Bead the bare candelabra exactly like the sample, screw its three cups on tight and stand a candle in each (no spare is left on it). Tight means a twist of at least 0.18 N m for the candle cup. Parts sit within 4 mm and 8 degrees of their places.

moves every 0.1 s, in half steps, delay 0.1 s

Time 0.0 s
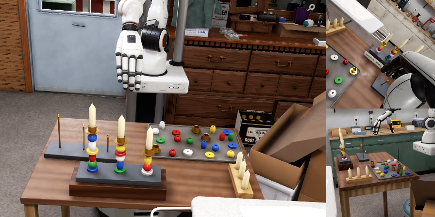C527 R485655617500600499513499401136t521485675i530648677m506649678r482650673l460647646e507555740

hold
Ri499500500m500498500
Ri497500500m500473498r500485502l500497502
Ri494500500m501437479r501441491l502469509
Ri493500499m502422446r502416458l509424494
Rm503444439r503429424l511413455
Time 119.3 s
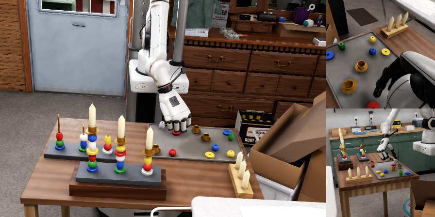C527 R539707613516592535550522417040t516499677i529559665m509562605r486557594l470555584e503563681

R498498500
hold
hold
R498524502t500498500
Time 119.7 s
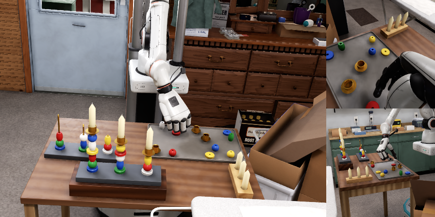C527 R539707613516592535550522417040t516499677i529559665m509562605r486557594l470555584e503563681

R498548500
R498554500
R500544502
R500524502498500502500
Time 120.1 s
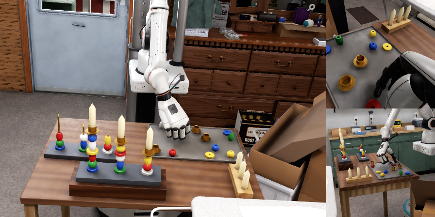C527 R539719613516592535551523417042t516497677i529559665m509562605r486557594l470555584e504568672

hold
hold
R498498504
Rt501505500
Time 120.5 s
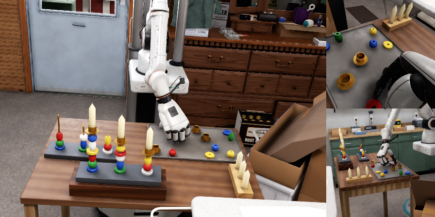C527 R539719613515593534551522417042t516497677i529559665m509562605r486557594l470555584e504568672

Rt502513502
Rt502514501
Rt502513501
Rt502514501
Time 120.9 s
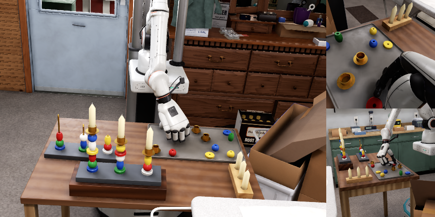C527 R539718613515593534550523417030t518509678i529559665m509562605r486557594l470555584e504568672

Rt502514500
Rt501514500i500499499
Ri500497498
Ri499495497
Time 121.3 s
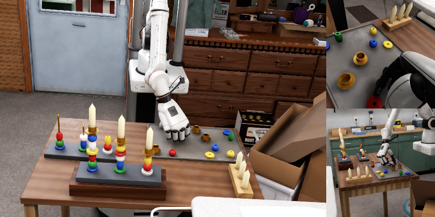C527 R539718613515593535550523417028t518512678i530560665m509562605r486557594l470555584e504568672

Ri499496497
Ri499496498
hold
Ri499497499
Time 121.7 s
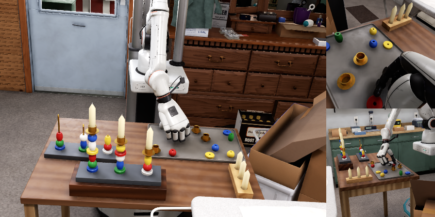C527 R539718613515593535550523417027t518512678i529560665m509562605r486557594l470555584e504568672

R498498500
R492482497
R479462492i500496498
R452454476
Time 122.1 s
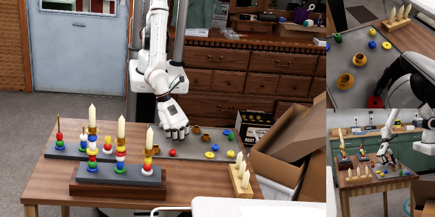C527 R537714612515593534550522417026t518514678i529562667m509562605r486557594l470555584e503566675

R428456464
R414464456
R410468456
R410470456
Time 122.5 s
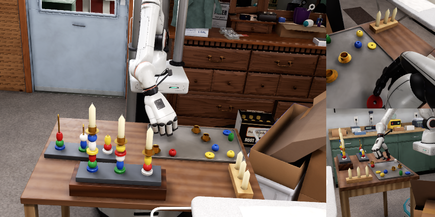C527 R520706603516593534550522416026t518515678i529562667m509562605r486557594l470555584e496566675

R409470453502500500500
R410470456
R412470456
R412470456
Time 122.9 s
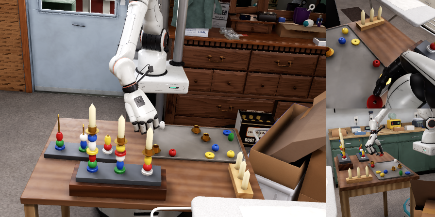C527 R500699592517592534551522417026t518515678i529562667m509562605r486557594l470555584e488569672

R412472456
R412470456
R414470456
R412470456
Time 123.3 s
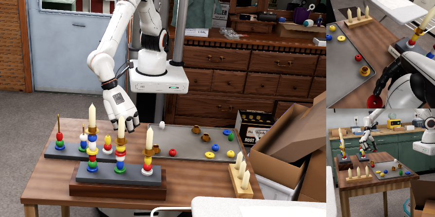C527 R479692581516592535551522417026t518515678i529562667m509562605r486557594l470555584e480574667

R414470456
R412470456500500500500
R414470456
R412470456
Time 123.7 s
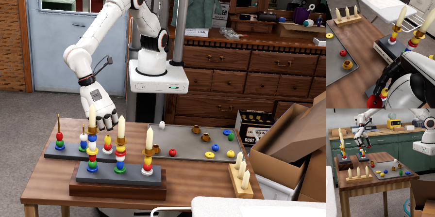C527 R461686572517592535551522417026t518515678i529562667m509562605r486557594l470555584e471584661

R416470456
R424476461
R431480466
R443488471
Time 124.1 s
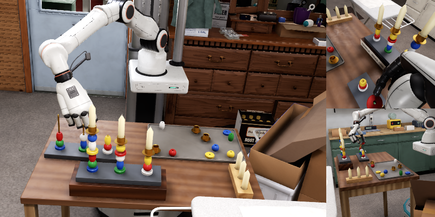C527 R442680562517592535551522417026t518515678i529562667m509562605r486557594l470555584e462599654

R458500479
R475508487
hold
hold
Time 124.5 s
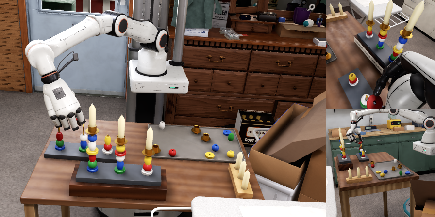C527 R437681560517592535551522417026t518515678i529562667m509562605r486557594l470555584e458609651

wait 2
R502498502
hold
R504496502
hold
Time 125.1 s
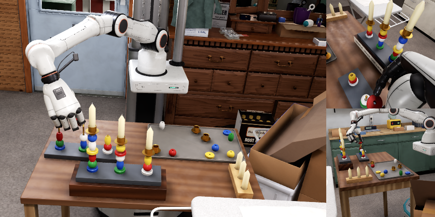C527 R437681560516592535551522417026t518515678i529562667m509562605r486557594l470555584e458608651

hold
hold
R507496505496500498500
R513494508493500493500
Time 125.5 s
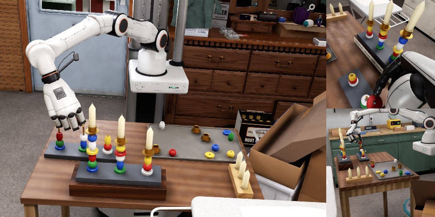C527 R438681560517593534551521417026t518515678i529562667m509562605r486557594l470555584e458607652

R519492512489500491500
R523492513487500488500
R521490510487502488500
R513494508491502493500
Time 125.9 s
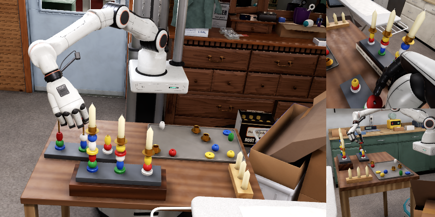C527 R443680561524594525552509415026t518515678i529562667m509562605r486557594l470555584e459599656

R507500505494500495500
R504506502
R502508502
R502508502
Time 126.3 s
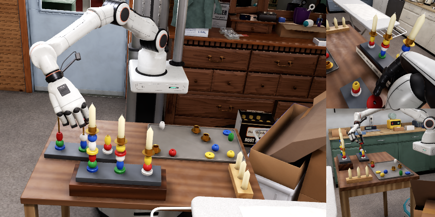C527 R444681561526594523552506415026t518515678i529562667m509562605r486557594l470555584e459598657

R502508502
R502508502
hold
hold
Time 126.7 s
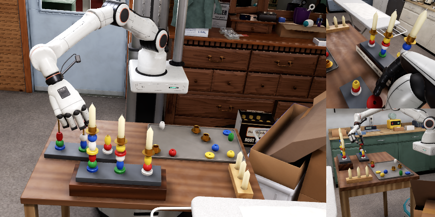C527 R444683561526594523552506415026t518515678i529562667m509562605r486557594l470555584e459598656

R502498502
hold
R502502502
R502520504
R502538504
R502544502
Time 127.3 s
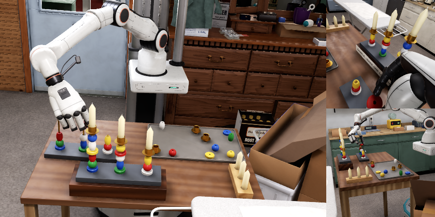C527 R444686562526594523552506415026t518515678i529562667m509562605r486557594l470555584e458600656

R502538502
R502520502
hold
hold
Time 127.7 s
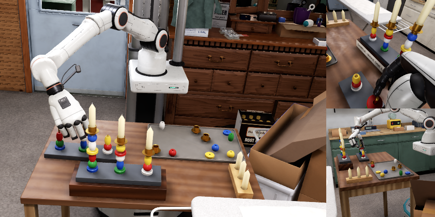C527 R444693562527593524552506415026t518515678i529562667m509562605r486557594l470555584e458602655

R502498502
Rt498489499i499495497
Rt497487499
Rt497487499i499495497
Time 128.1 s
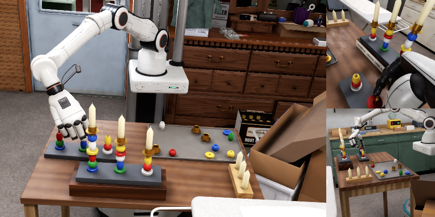C527 R444693561527594523552506415029t517511678i529561667m509562605r486557594l470555584e458602655

Rt498489499
hold
Rt500494499i500495497
Rt500495499
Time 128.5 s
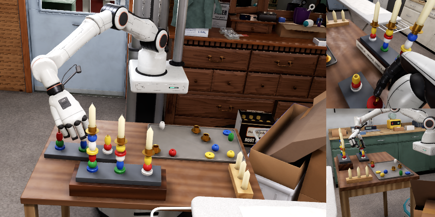C527 R444693561527594523552506415043t514497677i528561666m509562605r486557594l470555584e458602655

Rt500495499
hold
hold
R500496502i499494495
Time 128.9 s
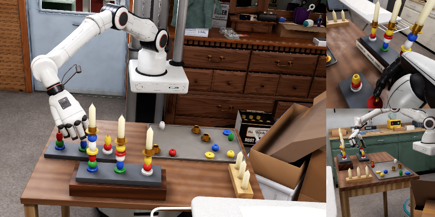C527 R444693561527594523552506415048t514492676i529560666m509562605r486557594l470555584e458602655

R502494500
R510478503500498502500i499493495
R523464509500496504500i498494496
R559472511495490506500t500503500i500500501
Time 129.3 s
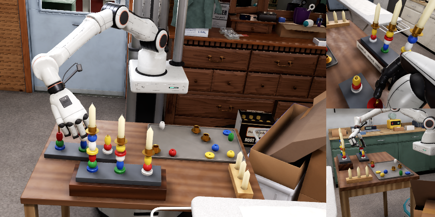C527 R446689562525594523553507416045t514492675i528553661m509562605r486557594l470555584e460598656

R593492513493486509500t500505501i500504503
R607506514493484511500t501505501i501505504
R607508514493484509500t501504501
R609512514493484509500t501503500
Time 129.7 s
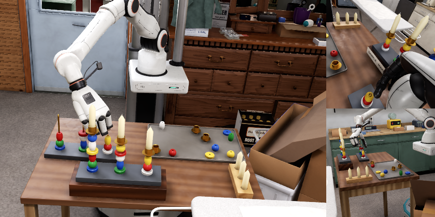C527 R467690564516597521562507422041t515497676i529558665m509562605r486557594l470555584e472586659

R607512514491482509500i500501500
R607512516491482509500
R607512516491484507500
R607514514491484507500
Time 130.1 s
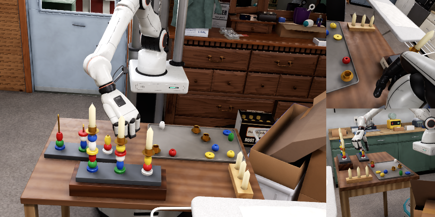C527 R493694567505599515572507431040t515499676i529559665m509562605r486557594l470555584e484578662

R605514516491484507500
R607514516489484507500
R605512516489484507500
R605512516489484505500
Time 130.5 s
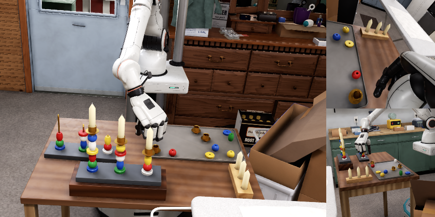C527 R514698569498600509579507439040t515499676i529559665m509562605r486557594l470555584e494574664

R605514516489484505500
R603514514487484505500
R603514516487484505500
R605514516487484505500
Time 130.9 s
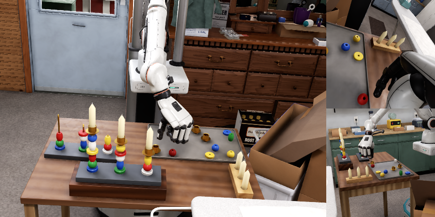C527 R539702572491600499586507450040t515499676i529559665m509562605r486557594l470555584e505573665

R605514516488484503500
R603514516488484503500
R603514516488482503500
R601514516488482503500
